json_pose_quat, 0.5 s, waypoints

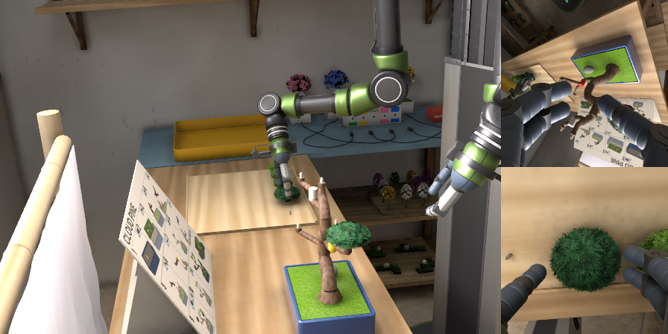R 299 -360 56, -8 3 -100, -34 -94 0, 75, tips 0 -47 145, 12 46 146, -12 46 146. L 398 381 305, 3 -64 -77, 79 48 -38, 26, tips 0 22 145, 12 -21 147, -12 -21 146. Base. Camera 1070 1118 734, -38 -86 -34, -90 43 -6
{"right": {"position": [0.299, -0.360, 0.056], "rotation": [0.007, -0.984, 0.174, 0.043], "gripper": 0.075, "thumb": [0.000, -0.047, 0.145], "index": [0.012, 0.046, 0.146], "middle": [-0.012, 0.046, 0.146]}, "left": {"position": [0.398, 0.381, 0.305], "rotation": [0.161, 0.410, 0.846, -0.300], "gripper": 0.026, "thumb": [0.000, 0.022, 0.145], "index": [0.012, -0.021, 0.147], "middle": [-0.012, -0.021, 0.146]}, "base": [0.000, 0.000, 0.000]}

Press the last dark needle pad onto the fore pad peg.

{"right": {"position": [0.298, -0.360, 0.044], "rotation": [0.006, -0.984, 0.174, 0.042], "gripper": 0.049, "thumb": [0.000, -0.039, 0.146], "index": [0.012, 0.036, 0.146], "middle": [-0.012, 0.039, 0.147]}, "left": {"gripper": 0.025, "thumb": [0.000, 0.022, 0.146]}}
